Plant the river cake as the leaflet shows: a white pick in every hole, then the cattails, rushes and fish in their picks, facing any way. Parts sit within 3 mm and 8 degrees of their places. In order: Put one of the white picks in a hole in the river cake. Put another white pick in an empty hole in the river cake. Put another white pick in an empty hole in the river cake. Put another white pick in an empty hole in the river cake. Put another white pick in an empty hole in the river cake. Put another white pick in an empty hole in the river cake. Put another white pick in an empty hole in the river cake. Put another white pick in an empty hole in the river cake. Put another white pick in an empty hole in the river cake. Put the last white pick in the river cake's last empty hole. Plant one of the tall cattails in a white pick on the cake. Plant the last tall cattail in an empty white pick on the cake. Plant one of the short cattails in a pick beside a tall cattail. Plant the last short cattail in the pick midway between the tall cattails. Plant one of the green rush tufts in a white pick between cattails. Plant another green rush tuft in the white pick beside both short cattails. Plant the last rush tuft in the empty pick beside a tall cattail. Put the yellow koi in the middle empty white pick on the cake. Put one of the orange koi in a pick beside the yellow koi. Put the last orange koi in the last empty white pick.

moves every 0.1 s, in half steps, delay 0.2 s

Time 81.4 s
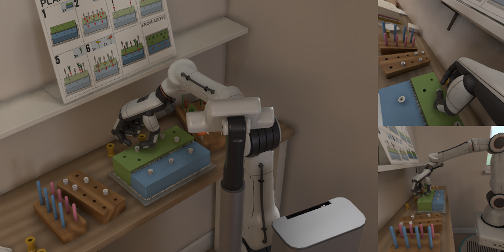C535 R452798639492599490402494521009t524545655i525588656m509561605r486557594l470556584e535722552

R424500446509500498500
R422510446509500498500
R424520449509500498500
R424528449509500498500
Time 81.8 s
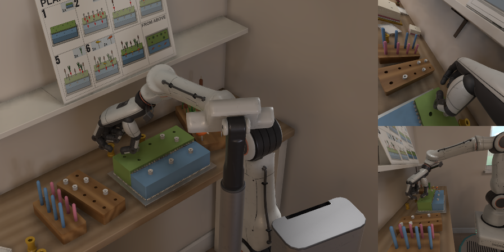C535 R437797629494600495402495521009t524545655i525588656m509561605r486557594l470555584e535722548

R434530454507500499500
R446530462
R461526473503500503500
R474520483
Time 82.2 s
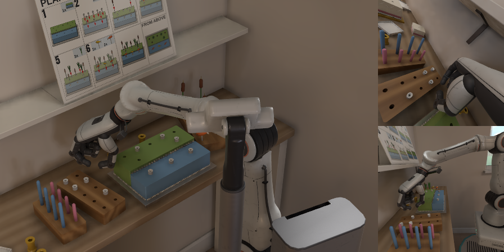C535 R422803619497600500402497521009t524545655i525588656m509561605r486557594l470555584e532722548

R485510489
hold
hold
hold
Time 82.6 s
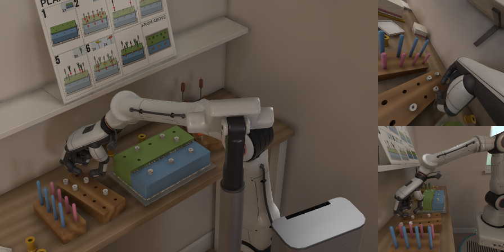C535 R416807616496600501402496521009t524545655i525588656m509561605r486557594l470555584e530722549

R503498500500500500500
R502500499
R502512493
R504524489
R503522492501500502500
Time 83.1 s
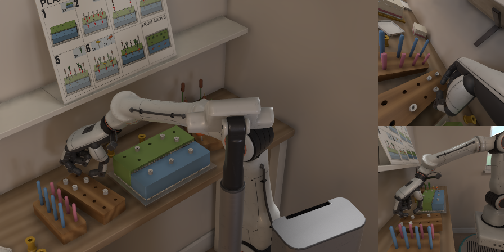C535 R416807616496600501402496521009t524545655i525588656m509561605r486557594l470555584e530722549

R503514497
hold
hold
Rt500502500i500497500
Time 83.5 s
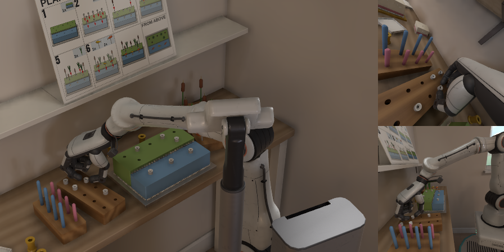C535 R416811614495600501402495520009t524545654i525588656m509561605r486557594l470555584e530722548

Rt500504500i500495500
hold
Rt500504500i500495500
Ri500495500
Rt500498500
R503500500t500498500i500500501
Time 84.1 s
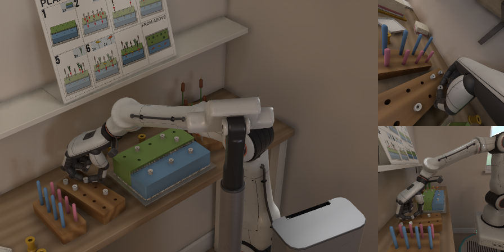C535 R416811614495600501402495521003t524549654i525584656m509561605r486557594l470555584e530722548

Rt500502499i500498499m500501500r500500499
Rt501507498i501495497m500500496r500500496l500501497
Rt501508497i501493496m500500495l501500496
Ri501493497m500500495r500500496l501501496
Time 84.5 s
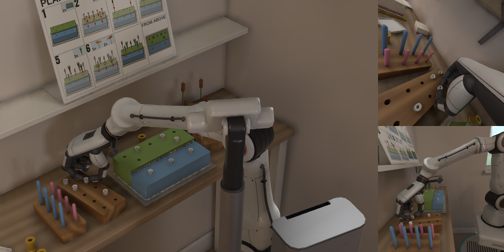C535 R416811614495600501402495521003t524548654i526582657m509561605r486557594l470555584e530722548

R502496499t501506498m500500495r500500496l501501496
R502486499m500500496r500500496
R502472499m500500496r500501496l500501497
R503454500m500500496r500501496l500501497
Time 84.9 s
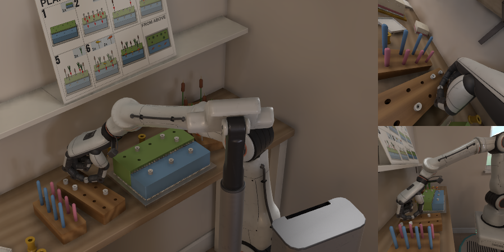C535 R416811614496600501402495520000t524550654i526580656m509562598r486557589l470557579e530722548

R504442502
R519446510m500500496r499501496l500501497
R538456520
R556462531m500501497r499501497l500501498
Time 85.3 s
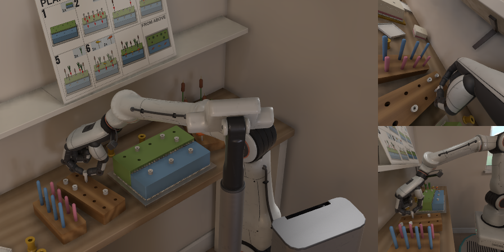C535 R417803614495600502402495520000t524550654i526580656m509562593r486557584l470558575e532722547

R567460540
R572464546499500498500m500502499r500502499l500501499
R573472548
R566484543
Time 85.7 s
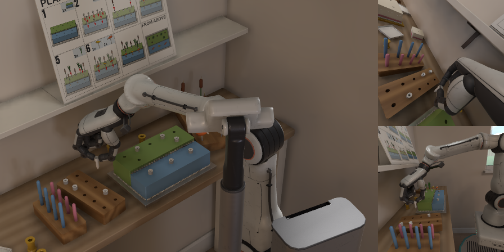C535 R427794621495600502402495520000t524550654i526580656m509562590r486558581l469559573e536721544

R555494537499500498500r500502499
R539502527
R524506519
R513506509
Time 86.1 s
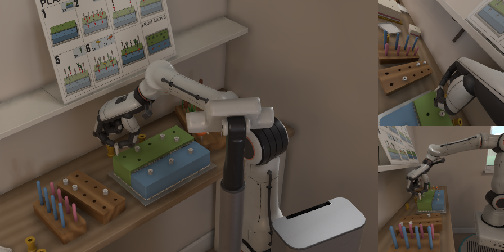C535 R441790630495600501402495520001t524550654i526580656m509564589r486560580l469560572e538721544

hold
hold
hold
R503506500
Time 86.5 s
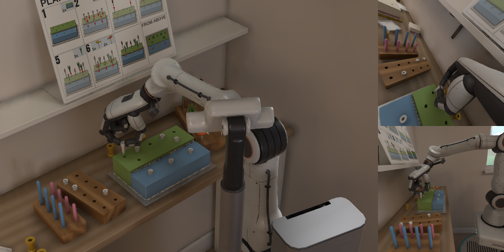C535 R444791633496600501402495520001t524550654i526580656m509564589r486561580l469560572e537721544

R504514499
R504522499
R504524499
R503526500
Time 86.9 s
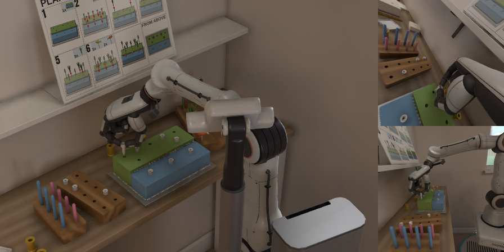C535 R445793633496600501402496520001t524550654i526580656m509564589r486561580l469560572e537721544

R500528500
R500526500
R502522499
R503512500
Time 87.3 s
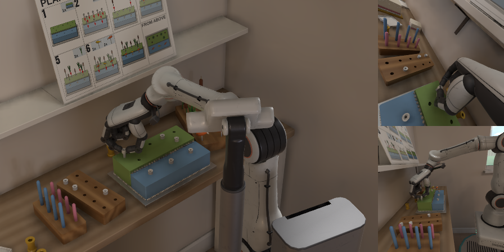C535 R445798633496600501402496520001t524550654i526580656m509564589r486561580l469560572e537721545

hold
hold
hold
R502498499t500503499i500497499
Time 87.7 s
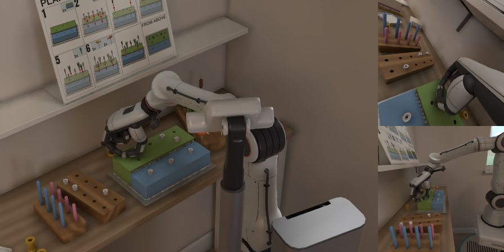C535 R445802633496600501402496520001t524550654i526580656m509564589r486561580l469560572e537721546

Rt501500500i500499500
Rt500499500i500501500
Rt500498500i500502500
Rt500498499i500502499
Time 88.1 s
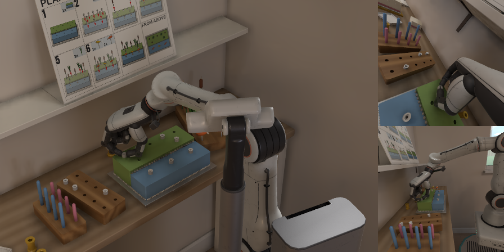C535 R445802633496600501402496520002t524549654i526581656m509564589r486561580l469560572e537721545

Rt500497500i500503500
Rt500496500i499504500
Rt500498500i499504500m500498507r500497504l501497504
Ri499503500m500499508r500497509l500498504
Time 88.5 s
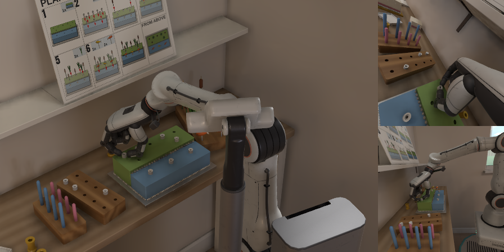C535 R445802633496600501402496520006t524547654i526583656m509564589r486561580l469560572e537721545

Rm500500508r500498506l500499506
Rt500500501m499500509r500499503l500499503
R502496499r500500503l502497505
Ri500501500m500499505l502497505
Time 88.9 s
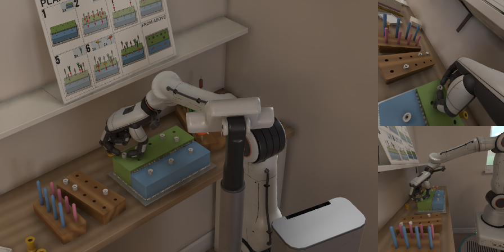C535 R445802633496600501402496520009t524545654i525587656m509563597r486558587l469558577e537721545

R502494499m500500503r500500503l501499505
R502490499r500500503
R499480498r500500503
R488476489503498500500i500499500r500500503
